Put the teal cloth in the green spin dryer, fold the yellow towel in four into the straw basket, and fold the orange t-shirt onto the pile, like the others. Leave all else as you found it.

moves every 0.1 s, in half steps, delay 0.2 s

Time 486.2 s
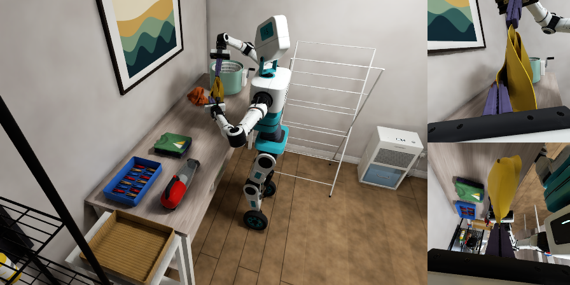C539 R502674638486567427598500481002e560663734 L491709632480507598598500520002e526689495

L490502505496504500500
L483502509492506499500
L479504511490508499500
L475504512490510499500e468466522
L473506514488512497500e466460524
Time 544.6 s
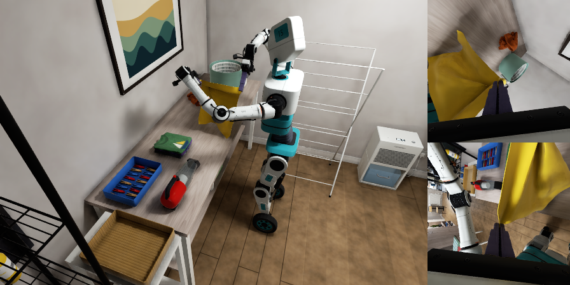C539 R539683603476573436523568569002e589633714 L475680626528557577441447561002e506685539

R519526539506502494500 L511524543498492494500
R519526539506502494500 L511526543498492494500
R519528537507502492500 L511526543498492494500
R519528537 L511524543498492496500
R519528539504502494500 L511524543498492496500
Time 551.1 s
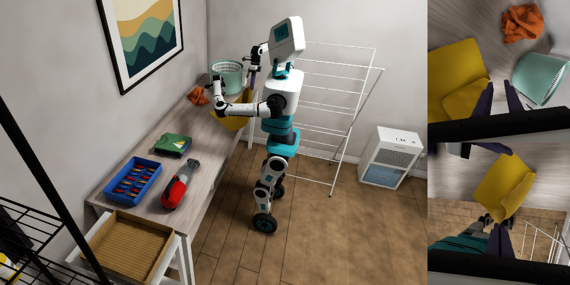C539 R566715675493598480538521590002e624656741 L511736697513575565469441575029e509700579

R500496500 L480498493498514522505
R500494500 L480498493500514522500
R500494500 L480496493500514522500
R500496500 L480496493498512522497
R500496500 L482498493498512522500
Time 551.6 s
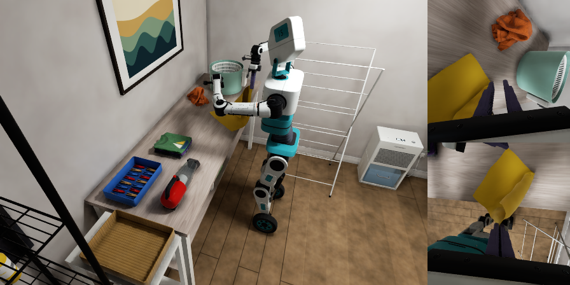C539 R566714675493598480538521590002e624656741 L506736695506577563490437577024e508697578

R500496500 L482498493498514522500
R500496500 L482498493498514522500
R500496500 L482502493496514522497
L484514493495516520500
L486524493493516520500
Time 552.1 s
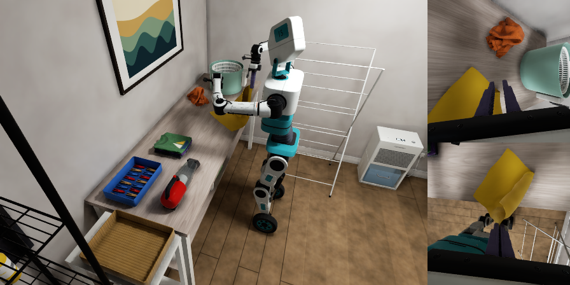C539 R566713675493598480538521590002e624656741 L501735693498579562513439578018e508694577

L490530493493514520500
L491530491491514517496
L491530491491516517500
L490530493491516519500
L490530493491514519500
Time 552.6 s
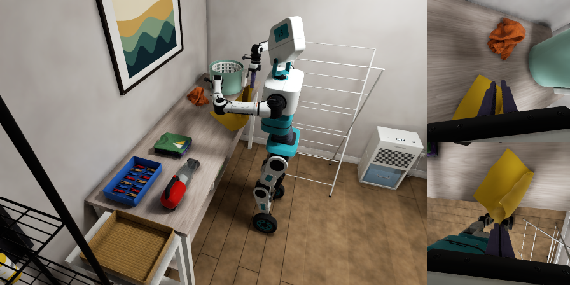C539 R566713675493598480538521590002e624656741 L498743691492582556535449579014e508694578

L490530493491514519496
L491530491491516519500
L489530491491516519500
L488528493491516517500
L490530493491514517500
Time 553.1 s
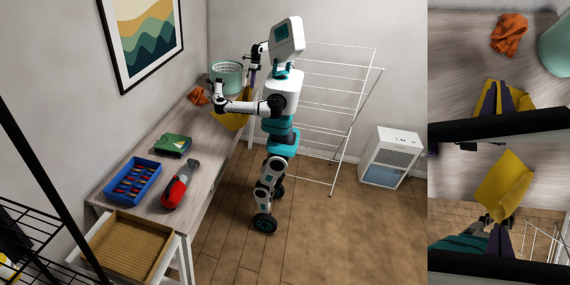C539 R566713675493598480538521590002e624656741 L495751689484585551554464576010e508695579

L488530493491514519500
L488530493491516519497
L488528493491516519500
L490528493491514519490
L491528491491514519500
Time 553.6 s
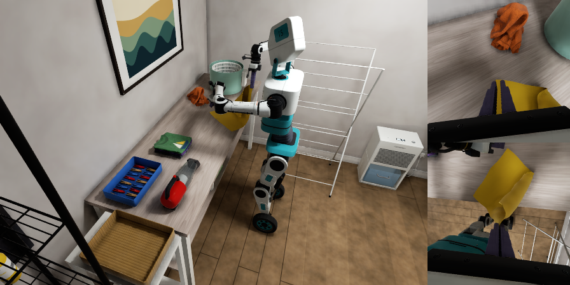C539 R566713675493598480538521590002e624656741 L491760687475586546571484568010e509695581

L490528493491516517500
L490524493493512514500
L492518495495508512500
L496508498
L500502500500502502500
